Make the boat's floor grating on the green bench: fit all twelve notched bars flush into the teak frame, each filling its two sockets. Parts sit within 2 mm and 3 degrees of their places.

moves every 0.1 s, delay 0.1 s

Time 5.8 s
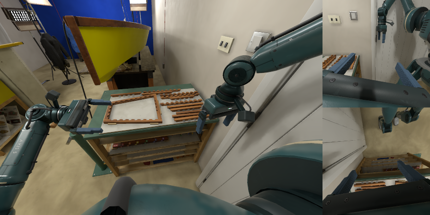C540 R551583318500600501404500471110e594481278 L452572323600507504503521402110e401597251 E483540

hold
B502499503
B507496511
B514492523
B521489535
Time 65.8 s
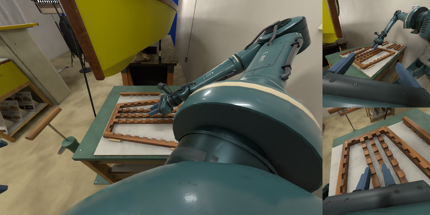C544 R489607354426565516521500598030e584520334 L407571276578506562560521423110e408596187 E447543

R523500518500519500500e508496490
R524501518500519500500e508497490
R524501517500519500500e505496492
R523501516500519500500e503495494
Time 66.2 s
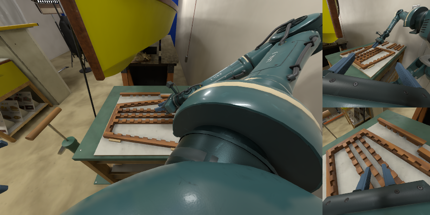C544 R499607362433565536548500588030e588518329 L407571276578506562560521423110e408596187 E447543

R523499516500519500500e502495495
R524500517500519500500
R524500516500519500500
R524501515500519500500
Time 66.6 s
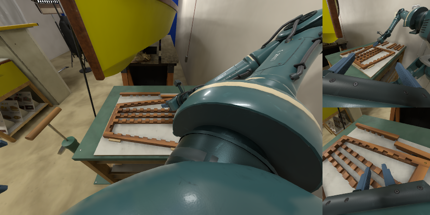C544 R511607370448565556573500569030e589516327 L407571276578507562560521423110e408596187 E447543

R525501514500519500500
R525500514500519500500
R525500514500519500500
R525500513500519500500
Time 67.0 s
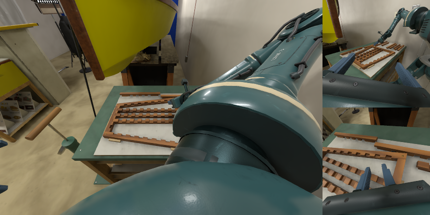C544 R520607375463564567587500549030e589515326 L407571276578507562560521423110e408596187 E447543

R525500512500519499500
R525500512500520499500
R525501512500520500500
R526501511500519500500
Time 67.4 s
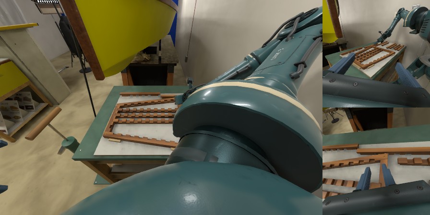C544 R531607380483564575598500522030e589515327 L407571276578507562560521423110e408596187 E447543

R525500510500519500500e502506501
R525500509500519500500
R525500509500519499500
R526500508501519499500
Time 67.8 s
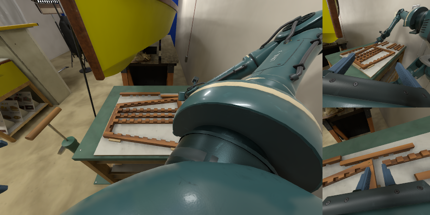C544 R542607385505564576600501493030e589517328 L407571276578507562560521423110e408596187 E447543

R525500507501519500500
R525500507500519500500
R525500507500519500500
R525500506500519500500
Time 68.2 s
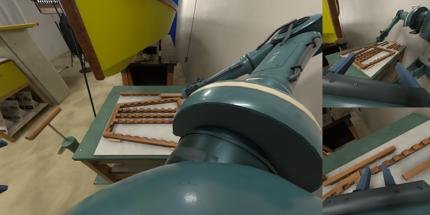C544 R553607388527564572594500465030e589519329 L407571276578507562560521423110e408596187 E447543

R524500505500519500500
R524500504500519499500
R524500504500519499500
R524500504500519500500
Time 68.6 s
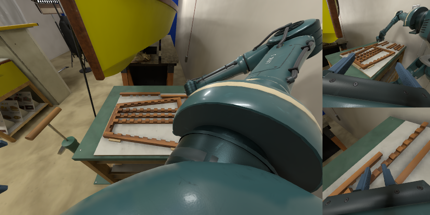C544 R564607390546563562580500440030e588521331 L407571276578507562560521423110e408596187 E447543

R524500503500519500500
R524500503500519500500
R524500503500519499500
R523500502500519499500
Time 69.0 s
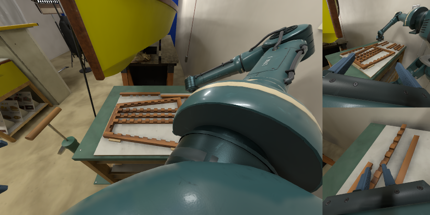C544 R574607392562564546560500420030e587524332 L407571276578507562560521423110e408596187 E447543

R523500501500519500500
R522500501500519500500
R522500501500519499500
R522500502500519499500
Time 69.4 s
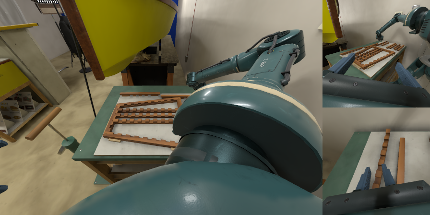C544 R584607392573563527534500406030e586527335 L407571276578507562560521423110e408596187 E447543

R522500501500518500500
R519501501500516500500
R515503501500513500500
R509505500500508500500
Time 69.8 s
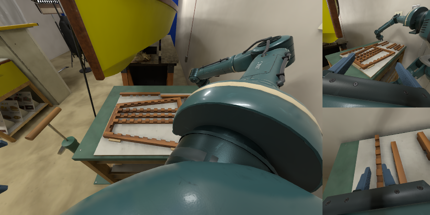C544 R593607393577563507508500400030e585530337 L407571276578507562560521423110e408596187 E447543

R504507500500504500500
R501506500
R500504500
hold
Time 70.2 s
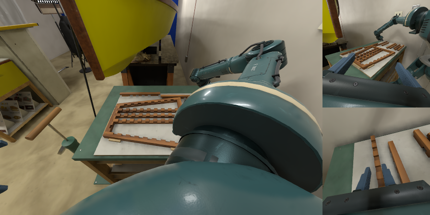C544 R596609393578563500500500400030e583533338 L407571276578507562560521423110e408596187 E447543

R500500500
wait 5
R499500499
hold
hold
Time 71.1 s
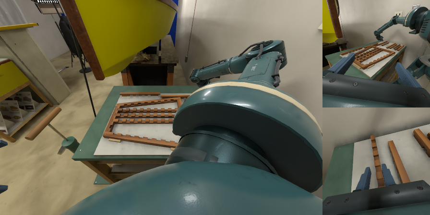C544 R596610393578563500500500400030e583533338 L407571276578507562560521423110e408596187 E447543

R501502500
R501505500
R500510499
R500515499
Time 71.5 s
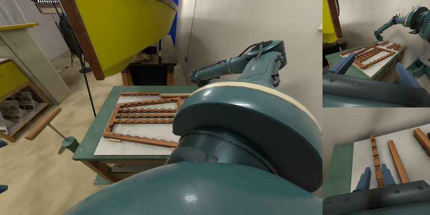C544 R596611393578563500500500400030e583534339 L407571276578507562560521423110e408596187 E447543

R500516499
R500515500
R500510500
R500505500
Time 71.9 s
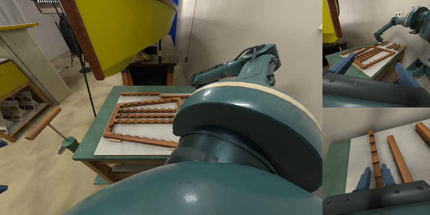C544 R596617392578563500500500400030e582536340 L407571276578507562560521423110e408596187 E447543

hold
hold
R500500500500500500470
hold
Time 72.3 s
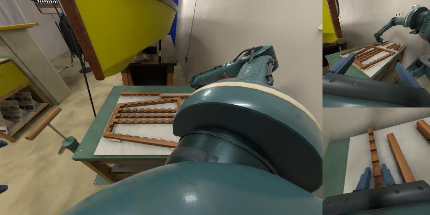C544 R596618392578563500500500400030e581537340 L407571276578507562560521423110e408596187 E447543

hold
hold
R500499500
R500495500
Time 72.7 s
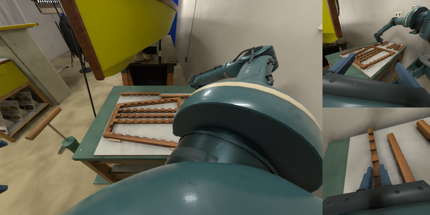C544 R596618392578563500500500400019e581537340 L407571276578507562560521423110e408596187 E447543

R500488500
R498477501500498500500
R495469503500496500500e509488491
R490474507500491499500
